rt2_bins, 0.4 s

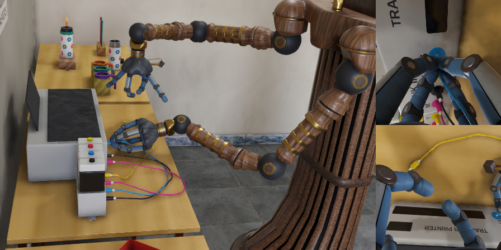R 715 -374 172, 0 0 -100, 70 71 0, 25, tips 0 -23 163, 146 0 158, 0 22 163, -143 0 160. L 845 -168 58, 97 -7 -24, -23 -69 -69, 1, tips 0 11 179, 9 1 179, 0 -10 179, -12 -1 179. Base. Camera 1213 1594 959, -33 -85 -41, -94 32 9

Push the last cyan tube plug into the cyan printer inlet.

0 128 128 128 128 128 128 222 128 128 128 128 128 128 128 128 128 128 128 128 134 128 124 128 128 128 255 128 125 127 124 128 125 128 132 125 131 128 125 128 128 128
